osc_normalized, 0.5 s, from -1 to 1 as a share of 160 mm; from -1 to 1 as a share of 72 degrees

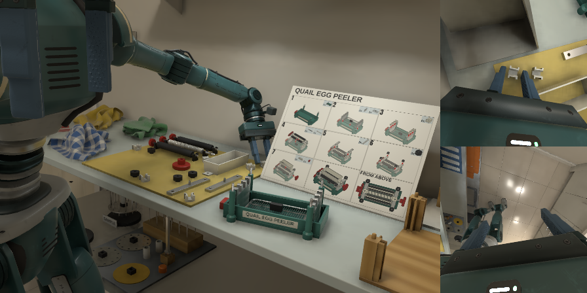R 303 -373 1243, 0 0 -100, 0 -100 0, 110. L 429 597 881, 29 -47 -83, -85 -53 0, 33. Base. Camera 481 -707 1304, -14 95 -28, 99 16 4

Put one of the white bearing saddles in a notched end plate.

[0.000, 0.000, 0.000, 0.000, 0.000, 0.000, -1.00, 0.002, 0.000, -0.001, 0.000, 0.000, 0.000, 1.00, 0.000, 0.000, 0.000]
